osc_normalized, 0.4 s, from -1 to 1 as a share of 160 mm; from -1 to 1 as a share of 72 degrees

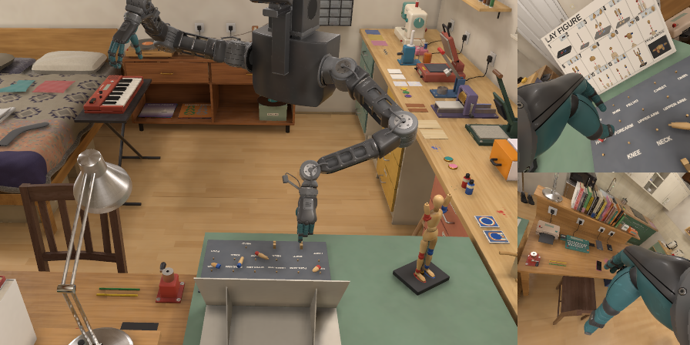R 478 -434 610, 0 0 -100, 100 0 0, 96, tips 15 -12 123, 21 106 124, 4 106 125, -13 107 122. L 532 326 140, 8 -6 -100, -86 -51 -3, 17, tips 15 -25 125, 15 -69 125, 6 -44 74, -10 -40 66. Base. Camera 1711 886 1186, -73 -45 -52, -52 85 0

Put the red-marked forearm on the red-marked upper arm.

[0.000, 0.000, 0.000, 0.000, 0.000, 0.000, -1.00, 0.000, 0.000, 0.000, 0.000, 0.000, 0.000, 0.000, 0.000, 0.000, 0.000, 0.000, 0.000, 0.119, -0.365, -0.290, 0.006, 0.016, -0.225, 0.65, 0.000, 0.000, 0.000, 0.000, 0.000, 0.000, 0.000, 0.000, 0.000, 0.000, 0.000, 0.000, 0.000, 0.000, 0.000]
